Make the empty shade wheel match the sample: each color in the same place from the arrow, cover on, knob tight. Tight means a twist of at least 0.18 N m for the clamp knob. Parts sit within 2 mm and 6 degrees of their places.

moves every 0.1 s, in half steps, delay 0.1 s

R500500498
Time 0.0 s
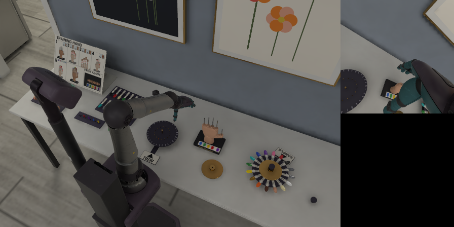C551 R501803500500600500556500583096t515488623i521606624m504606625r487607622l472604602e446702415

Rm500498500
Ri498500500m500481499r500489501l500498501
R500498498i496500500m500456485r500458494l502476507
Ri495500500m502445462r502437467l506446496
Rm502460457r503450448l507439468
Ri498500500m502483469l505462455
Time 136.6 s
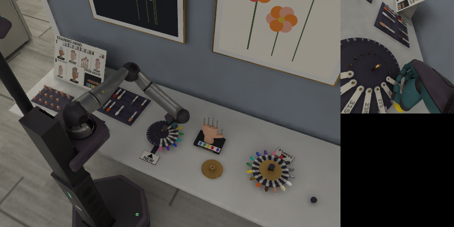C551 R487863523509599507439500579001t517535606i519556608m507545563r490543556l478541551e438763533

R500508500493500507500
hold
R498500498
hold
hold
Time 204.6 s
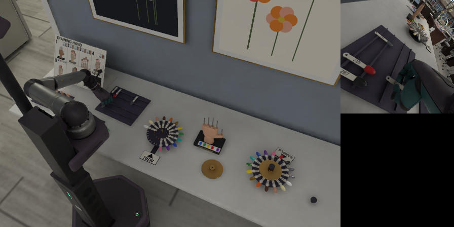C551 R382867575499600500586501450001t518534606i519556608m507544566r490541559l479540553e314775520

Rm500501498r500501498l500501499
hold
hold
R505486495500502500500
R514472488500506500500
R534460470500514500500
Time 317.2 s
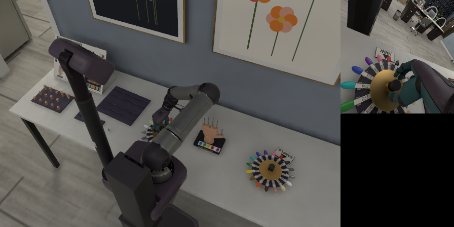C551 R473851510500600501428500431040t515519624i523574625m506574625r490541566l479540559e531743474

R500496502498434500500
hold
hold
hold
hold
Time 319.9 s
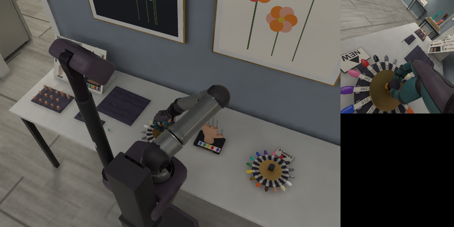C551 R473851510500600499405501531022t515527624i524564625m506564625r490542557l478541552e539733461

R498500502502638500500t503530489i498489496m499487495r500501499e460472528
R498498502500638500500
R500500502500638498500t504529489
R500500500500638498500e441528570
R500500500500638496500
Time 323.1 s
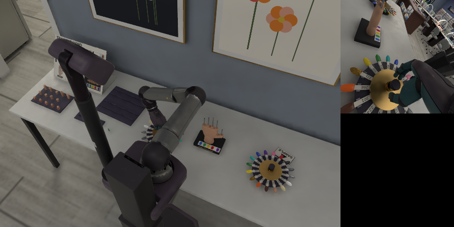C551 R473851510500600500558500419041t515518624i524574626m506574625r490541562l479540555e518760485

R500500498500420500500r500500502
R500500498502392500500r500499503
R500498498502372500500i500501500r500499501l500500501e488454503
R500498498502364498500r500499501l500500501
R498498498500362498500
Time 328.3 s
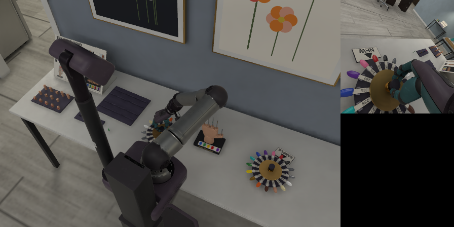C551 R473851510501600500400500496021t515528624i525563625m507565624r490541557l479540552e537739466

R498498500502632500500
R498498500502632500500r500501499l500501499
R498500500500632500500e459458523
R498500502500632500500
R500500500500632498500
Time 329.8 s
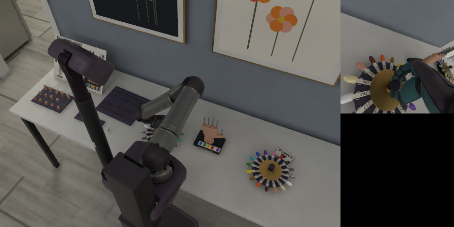C551 R473851510500600500591500541021t515527624i525562625m507564624r490542556l478542551e515743484

R500500498500608500500t507528490m499490496r500501500
R498500498500582500500
R498500498498550500500
Rt510529490i496488496m499489496
hold
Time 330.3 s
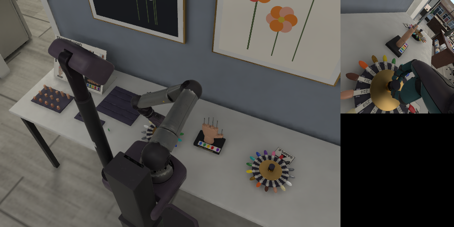C551 R473851510501600500595500470021t512527624i525562625m506564624r490543556l478542551e513751487

hold
R500500498502538502500
R500500498502570502500e512534497
R500500498500570502500t511529489
R500500498500544500500
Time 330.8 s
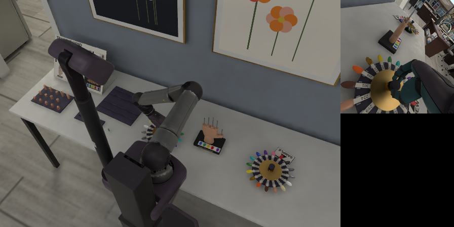C551 R473851510500600500586500448021t512527624i524562625m506564625r490543556l478542551e514753487

hold
hold
R498500498500502502500
hold
R498502498500516502500t513529489
R498502498500542502500
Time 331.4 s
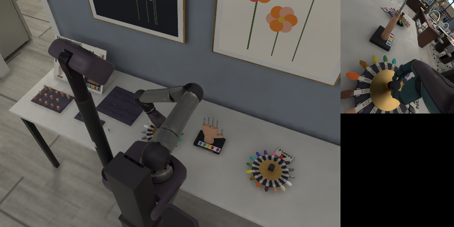C551 R473851510501600500579499438021t512527624i524562625m506564625r490543556l478542551e515756487

R498500498500552502500
R500500498500540502500t514529488i497487495
hold
hold
hold
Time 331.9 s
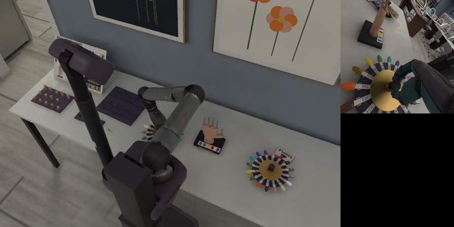C551 R473851510501600499562499422021t512527624i524561625m506565625r490543556l478542551e516758486

R496500498502530502500
R496500498502552502500t514529489
R498500498502552502500
hold
hold
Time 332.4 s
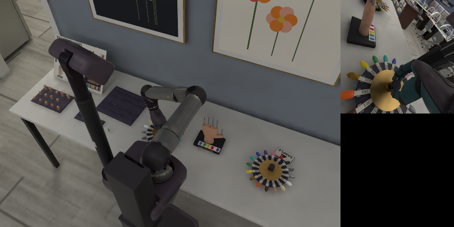C551 R474851510501600500545500411021t513527624i524561625m506565625r490543556l478542551e518759485

R492502497500504502500t505525490i498490496m499487494
R490500499t491517494i499489496m500487495
Rt490505500i499490497m500488496
Rt491501501i499492498m500491497l500499501
Rt489488505i500502500m500500499r500499502l501498502
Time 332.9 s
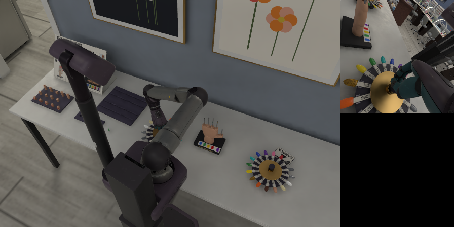C551 R475851509501600499540499408000t528551617i523557624m506561625r490543556l478542551e519760484

Rt490474507i501513501m500510500r500498507l500499505
Rt489469508i501517501m501513501r500498505l501499505
Rt487463508m501512501
Rt485460507m500505501r500500502l500500502
Rt484470501m500501500r500500502l500500502
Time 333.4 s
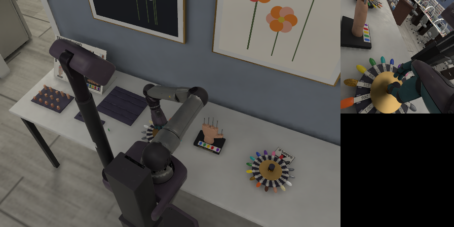C551 R474851510500600499540499408035t521524624i523573625m507574625r490541562l479540556e519760484

Rt494495499r500500502
Rt500508500r500500502
R502498498t503512500r500500502l500500501
hold
Rt502504500l500499501
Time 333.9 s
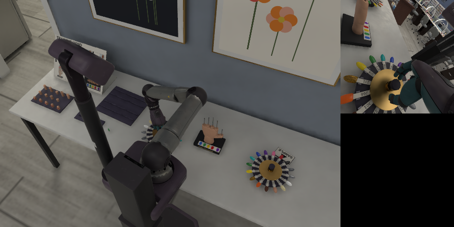C551 R473851510500600500540500408042t514517624i523574625m506574625r490541565l478540559e519760485

R500498498500490500500
R500500498500474500500l501499501
R500500496502450500500
R500500496502426500500e481484510
R498498498502410500500
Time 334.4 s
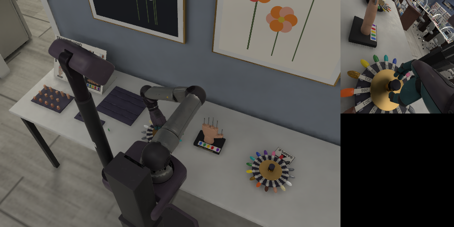C551 R473852510500600500555500417040t515519624i523574625m506574625r490541566l479539560e517759485

R498498498500402500500
R500498498500408498500
R500498498500422498500
R500498498500444500500
R500498498
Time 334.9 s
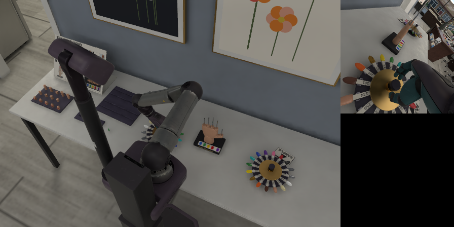C551 R473852510500600500594500466040t515519624i523574625m506574625r490541566l479539560e513753487

R500498498500488500500
hold
hold
Rt500505500i500495500m500495500
hold
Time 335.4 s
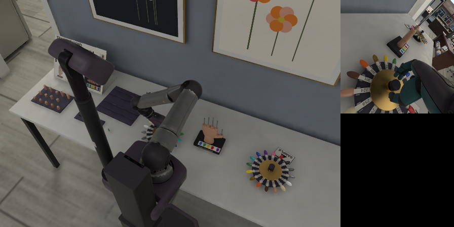C551 R473851510500600500597500474040t515519624i523574625m506574625r490541566l479539560e513752487

Rt500505500i500495500m500495500
Rt500504500i500495500m500495500
Rt500504500i500495500m500495500
Rt500504500i500495500m500495500
Rt500499500i500495500m500499500
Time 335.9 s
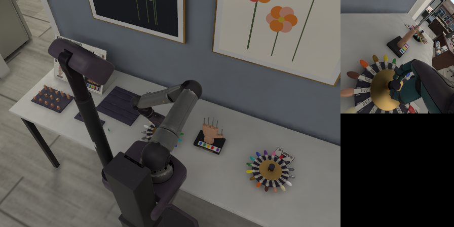C551 R473851510500600500597500474025t515526625i523566625m506566626r490541566l479539560e513752487

Rt500507498i500497499m500496498
Rt502521494i499492497m499490496r500500498l500500498
Rt503534487i498486495m499484493r500500497
Rt504536485i497484494m499483492l501500497
Ri497483494m499482492r500500497l501501497
Rr500500497
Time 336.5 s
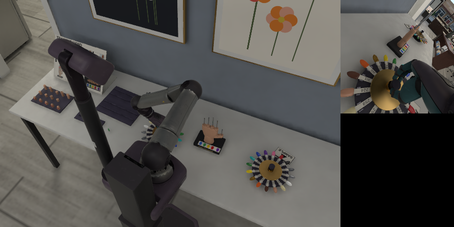C551 R473851510500600500597500474021t515528624i523564625m506565625r490540563l479539557e513752487

Rr500500497l500500498
Rr500500497l500500498
hold
R500498496500506500500r500501497l500501498
R500500496500538500500
R500500496500570500500e512532497
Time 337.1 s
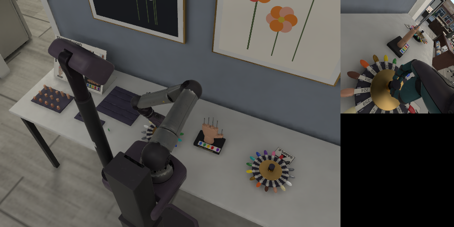C551 R473851510500600500597500474021t515528624i523564625m505565625r490541558l479540553e513752487

R500498496500568500500r499501499l500501498
hold
hold
Rt513535485m500480491r500501499
hold
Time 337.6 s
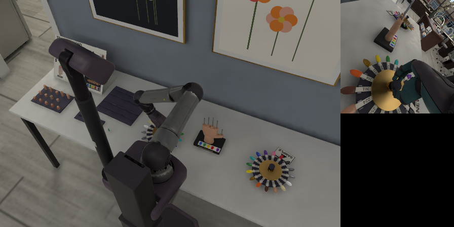C551 R473851511500600500583500444020t508529623i524561625m505566625r490542557l478541551e514756487

hold
R499500494500542502500t514535485
R499500494500574502500
R499498494500574502500t515536484
Rt518536485
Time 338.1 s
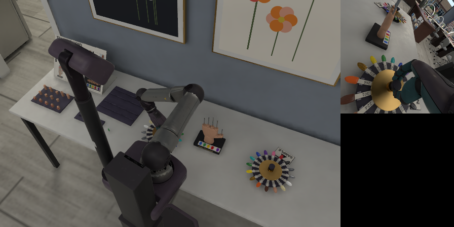C551 R474851511500600500568500426019t506529623i524560624m508566625r490543556l478541551e515757486

Rt520536484i497487495m497479490
hold
Rt522536484
hold
Rt512519494i498493497m501489496
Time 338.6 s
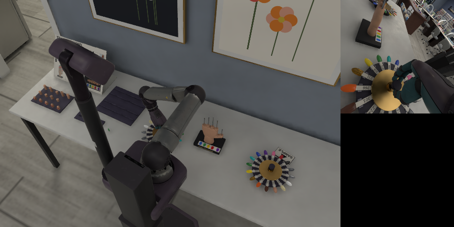C551 R474851511500600500559500419019t508529623i524560625m504566625r490543556l478541551e517759486

Rt499500500i500499500m501500501
Rt498498500i500502500m501502500
Rt499496500i499504500m500504500
R496498496500502500500t502490500i499510500m500511500r500499502l500499501
Rt506478500i500524500m501521500r500497503l500498505
Rt507483501i499523500m501514500r500498506
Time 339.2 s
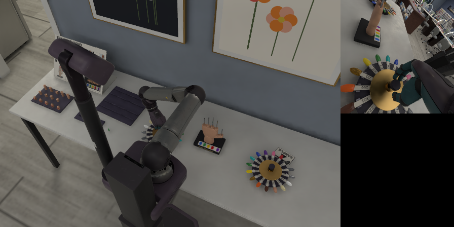C551 R473851510500600500558500418036t507521624i524569625m505574626r490542557l478541551e517759486

Rt505491500i499513500r500499504
Rt503499500i499502500r500500503l501500502
Ri500498500r500500502l501500502
Rr500500502
Rt501500500r500500502l500500502
R500490498r500500502
R500476498r500500502l500500502
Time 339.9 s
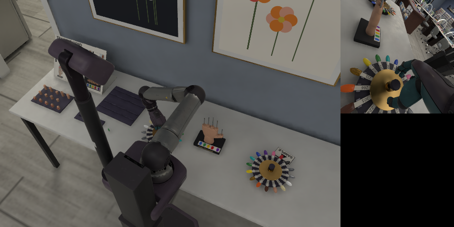C551 R473851510500600500558500418063t514508624i523585625m506585626r490540564l479539558e517759486

R500450496r500500502
R501420490e509442489
R500396470e510410481
R495384437
R495396405
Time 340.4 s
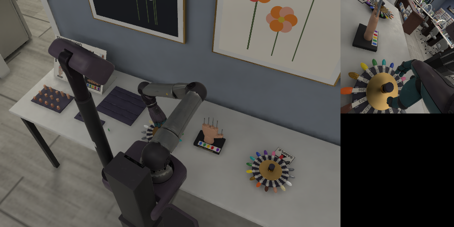C551 R473843510500600500558500418063t515508624i523585625m506585626r490540566l478539560e518750484

R493422386
R495452391
R495474409
R497488437
hold
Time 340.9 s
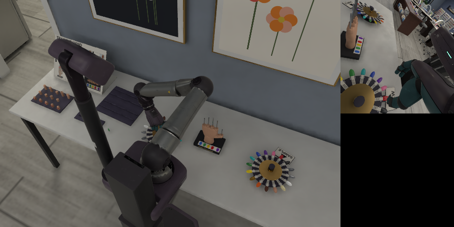C551 R471825489500600501558500418063t515508624i523585625m506585626r490540566l478539560e524735476

hold
hold
hold
hold
hold
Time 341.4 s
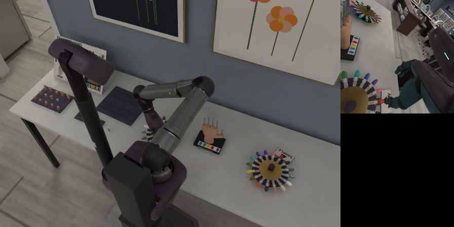C551 R471824485500600500558500418063t515508624i523585625m506585626r490540566l478539560e525735476

hold
hold
hold
hold
hold
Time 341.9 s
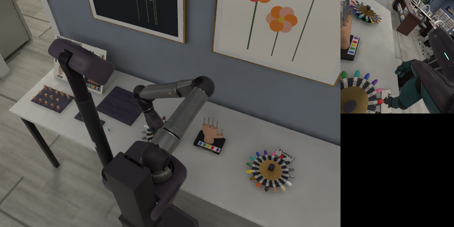C551 R471824485500600500558500418063t515508624i523585625m506585626r490540566l478539560e525735476

done
